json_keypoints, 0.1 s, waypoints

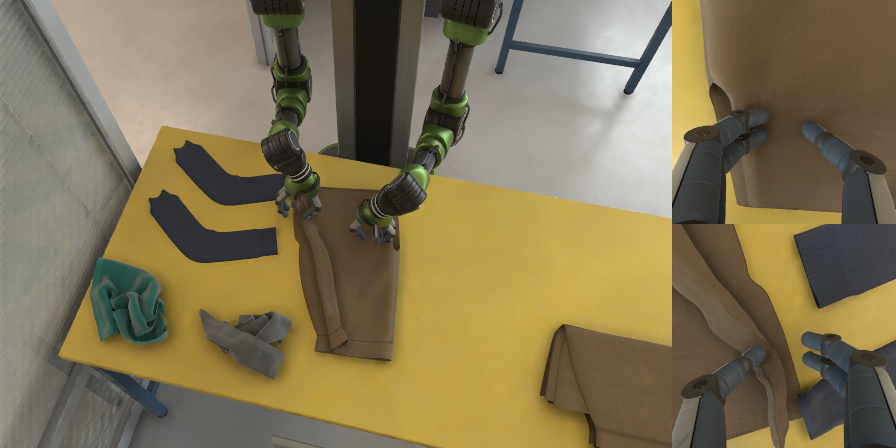R 409 -176 829, 20 -20 -96, -8 -98 19, 37, tips 0 -28 146, 12 26 146, -12 26 146. L 457 34 820, 1 -1 -100, 4 -100 1, 34, tips 0 28 146, 12 -23 146, -12 -23 146. Base. Camera 1232 66 2328, -47 -8 -88, -10 99 -3
{"right": {"points": [385.1, -151.9, 944.1, 411.3, -148.5, 823.6, 406.8, -204.0, 834.4], "thumb": [0.0, -27.8, 145.9], "index": [11.5, 25.7, 146.2], "middle": [-11.5, 26.3, 146.4]}, "left": {"points": [456.4, 34.7, 940.0, 458.4, 6.6, 820.2, 456.1, 60.9, 819.8], "thumb": [0.0, 28.1, 146.2], "index": [11.5, -23.4, 146.1], "middle": [-11.5, -23.2, 146.0]}, "base": [0.0, 0.0, 0.000]}

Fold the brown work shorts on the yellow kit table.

{"right": {"points": [384.9, -152.2, 943.3, 411.0, -148.6, 823.0, 406.6, -202.8, 833.1], "thumb": [0.0, -26.1, 145.9], "index": [11.5, 25.9, 146.1], "middle": [-11.5, 26.4, 146.4]}, "left": {"points": [456.9, 50.5, 937.5, 458.6, 21.3, 817.7, 456.2, 78.3, 817.4], "thumb": [0.0, 27.0, 145.7], "index": [11.5, -28.0, 147.1], "middle": [-11.5, -28.9, 148.0]}, "base": [0.1, -0.6, 0.000]}
